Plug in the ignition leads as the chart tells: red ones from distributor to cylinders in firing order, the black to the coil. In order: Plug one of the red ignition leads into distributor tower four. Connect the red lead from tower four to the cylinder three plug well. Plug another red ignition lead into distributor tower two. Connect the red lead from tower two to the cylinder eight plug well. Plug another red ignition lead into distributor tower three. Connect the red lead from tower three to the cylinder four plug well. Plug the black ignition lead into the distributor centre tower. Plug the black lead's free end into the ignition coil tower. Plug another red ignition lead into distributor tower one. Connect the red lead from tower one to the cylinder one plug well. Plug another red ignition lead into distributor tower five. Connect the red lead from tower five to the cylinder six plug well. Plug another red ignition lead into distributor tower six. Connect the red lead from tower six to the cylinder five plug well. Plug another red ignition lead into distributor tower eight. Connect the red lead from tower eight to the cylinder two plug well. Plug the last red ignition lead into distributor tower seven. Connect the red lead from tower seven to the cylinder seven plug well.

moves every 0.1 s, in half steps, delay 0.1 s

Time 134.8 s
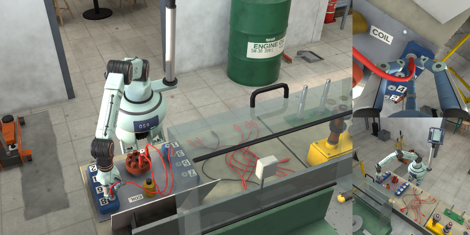C537 R425795507500600500407500462011t500486646i513508646m490506645e435693584

Rt500510496i490493494m509495495
Rt500509496m508495495
Ri491494495
Rm507496496
R498500498502500496500t500508496i492494495
R496500498506500492500t500508497i492494496
R496504498504500492500m506496497
R498510498t500509496i491494495m508496496
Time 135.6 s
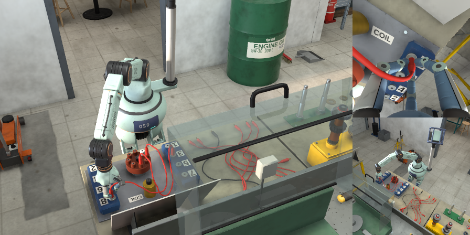C537 R424795507503600502408504462011t500486646i513508646m490506645e434695584

R500516500500500500500i490493494m509495495
R500522500t500510495
R500528500t500509496
R498532500t500510495i489492494m510494494
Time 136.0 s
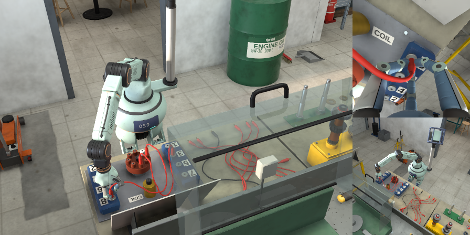C537 R424796507505600502408505462010t500487646i512508645m491505644e433696583

R498536500t500513494i485490492m513493493
R500538500t500516493i483489490m516491491
Rt500518491i480487487m519490488
Rt500519490i479486486m520489487
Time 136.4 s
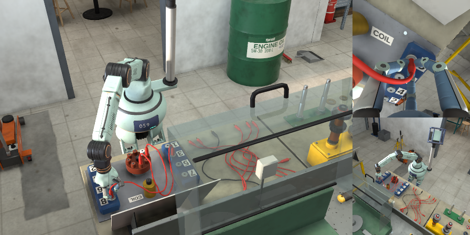C537 R424797507505600501408505462009t500487645i511508644m491505643e433697583

hold
Ri480487487
R498528498
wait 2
R500516498500500506500t500516491i482488489m518491489
R500506498496500510500t500506496i493494496m507497496
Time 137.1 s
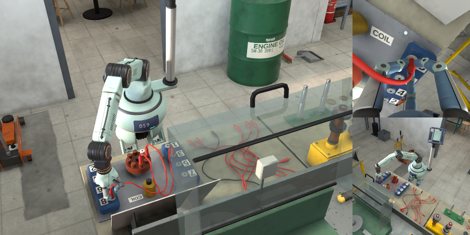C537 R424798507505600501408505462009t500487645i511508644m491505644e433697583

R500504498t500494500i505501501m494504501
R500504498t500490501i510504502m489507502
R500504498500500502500t500489502i511504503m488508503
R500500500m492506502
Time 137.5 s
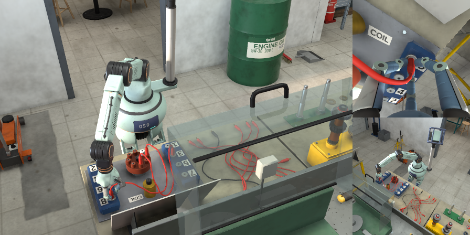C537 R424798507501600500407501462018t500482645i514509645m486507644e434695584

R500494500t500498501i503501501m497502501
R500486500
R500466500t500501500
R500440500
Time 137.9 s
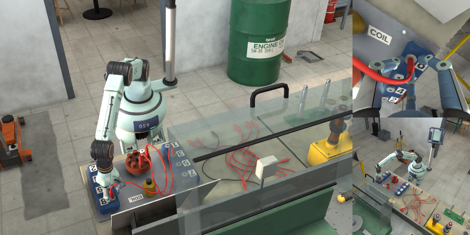C537 R424796507500600500408500462033t500475647i522512647m479512647e435694584

R500410500i499500500
R502386502
R506376508
R515378517
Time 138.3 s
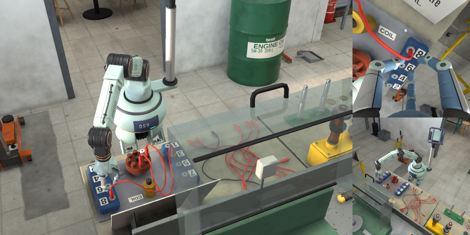C537 R424778507500600500408500462033t500476647i521512647m479512647e435686589

R536400542502498500500
R559428565502494500500
R576460585500492500500
R580490592500492500500
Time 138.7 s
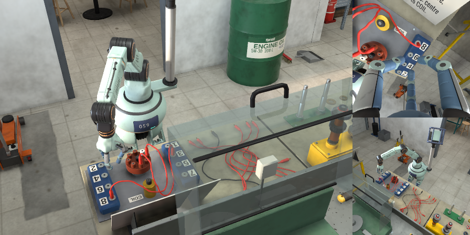C537 R432755516500600500408500460032t500476647i521512647m479512647e440672600

R583502596502494500500
R585506596502494500500
R584506594502492500500
R585506596502492498500
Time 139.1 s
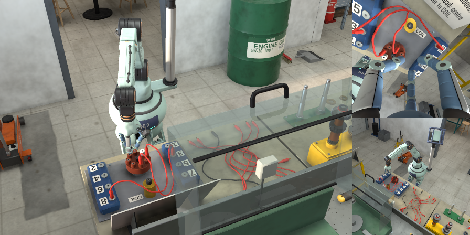C537 R450754537500600499411499455032t500476647i521512647m479512647e447658618

R582506594502492498500
R585506596502492500500
R584506594502494500500
R584504594502494498500
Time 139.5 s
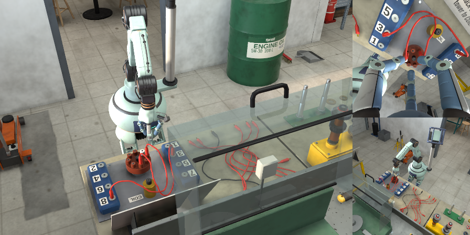C537 R469756558499600499414499450032t500476647i521512647m479512647e452651633

R582504594502492498500
R584506594502492498500
R584510594502494498500
R584518590502494498500
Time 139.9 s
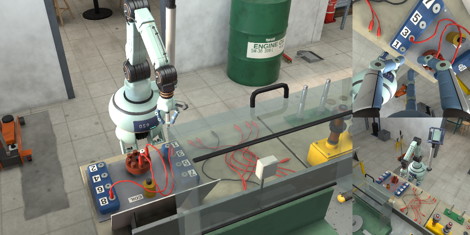C537 R487757580499600499416499445032t500476647i521512647m479512647e452647644

R578540586502492498500
R572564579502492498500
R561588563502492498500
R548604550502492498500
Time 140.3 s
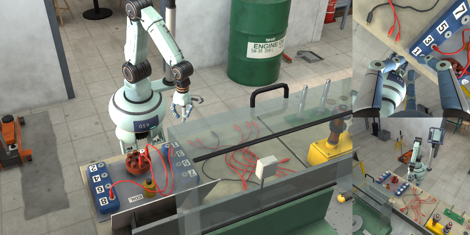C537 R504765599499600500419499441032t500476647i521512647m479512647e456647646

R536606536500492498500
R527596529500494498500
R521576523502496498500
R515554515500496498500
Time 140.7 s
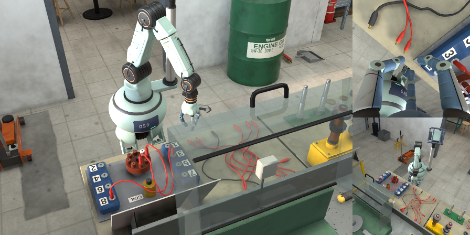C537 R512787608499600500423499436032t500476647i521512647m479512647e470654637

R506528508
R502508502
hold
hold
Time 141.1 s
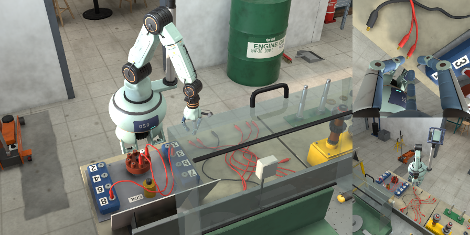C537 R514794610500600500424500435032t500476647i521512647m479512647e476657634

hold
R498516498t500498500i502501500m498501500
R498534496
R498548494502498500500
R498554494
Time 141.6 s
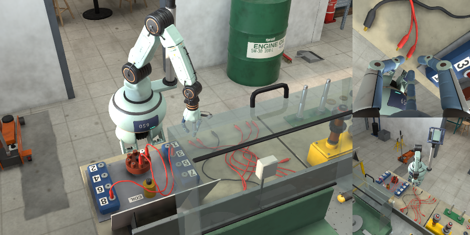C537 R513798610500600500424500435035t500474647i522513647m478513647e478659631

R496556494500498500500
R498554496
R500546498
R500538498
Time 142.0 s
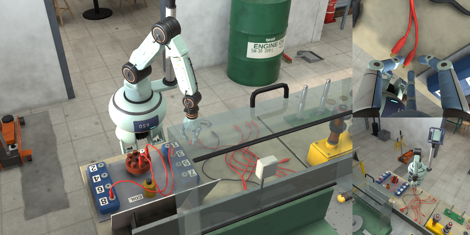C537 R513810609500600500425500434036t500474647i523513647m477513647e486667624

R498528498
R498520500
hold
hold
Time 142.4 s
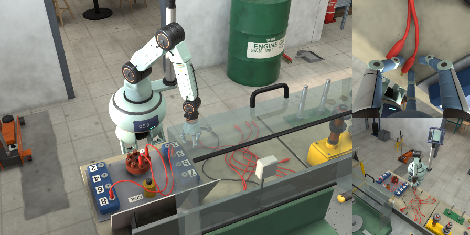C537 R513816608500600500425500434036t500474647i522513647m477513646e489671621

hold
Rt500505500i496498500m504498500
R500506502
Rt500505500
Rt500505500i496497500m504498500
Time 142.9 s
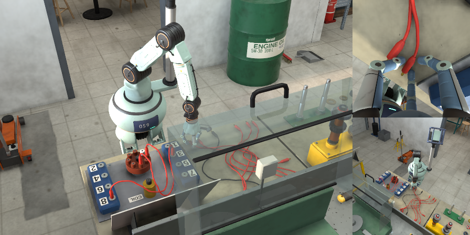C537 R513816608501600500425500434030t500477647i520512646m480512646e489671621

R498506498t500505500i496497500m503498500
Rt500505500m503498500
Rt500505500i496498500m503498500
Rt500500499i496498500m499500500
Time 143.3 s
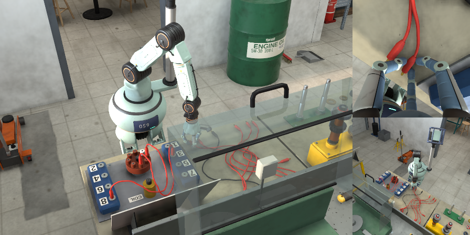C537 R513816608501600500425501434023t500481647i516509647m483510646e489671621

Rt500505498i495497498m505497498
Rt500515493i483490490m517490490
Rt500524487i473485481m528484481
Rt500526485i472483478m527483480
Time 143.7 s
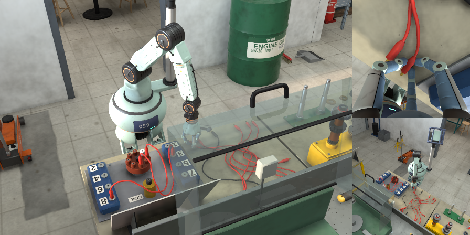C537 R513816608501600500425501434015t500482646i512509645m489508644e489671621

Rt500526484i475482479m519485485
Rt500525486i478481481m513485489
Ri479480481
Rt500525486
Ri479479481m512484489
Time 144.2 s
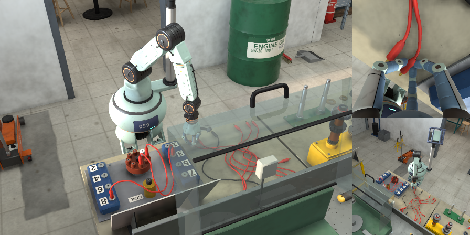C537 R513816608501600500425501434009t500483645i509509644m495507641e489671621

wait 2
R502476496t500526485i480478481m511484490
R508444490498498500500
R523412475494496496500i481478481m510484490
R536396458490494492500
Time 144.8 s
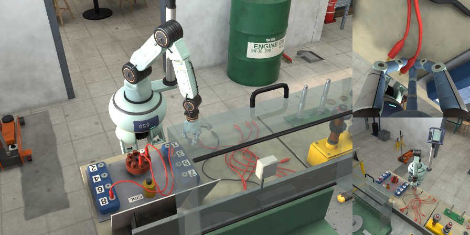C537 R514810607501600500425500434009t500482646i509508644m495507642e486667624

R547392444488494491500t500527484i481478481m509484491
R555396435487492489500
R559402433487492487500m508484492
R559402431487492487500
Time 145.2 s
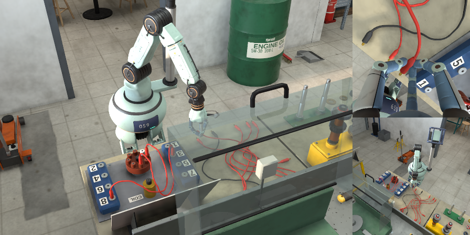C537 R524787596508599491429500430009t500482646i509508644m495506642e475657632

R557406433487490487500t501527483i482477481m507484492
R559404431487490487500
R559404433487492487500t501528483m506484493
R559402433485492485500
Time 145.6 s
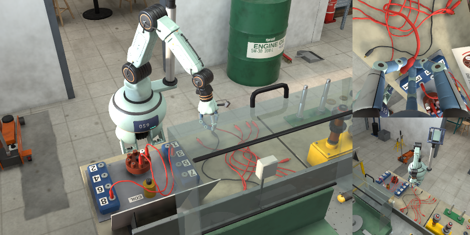C537 R537766580519597483434500425009t500482646i509507644m495506642e470654635

R553398437485490483500t501528483i483477482m504485494
R547392442485486481500
R540388450485484479500
R532384458483482477500t501529482i483476481m503485494
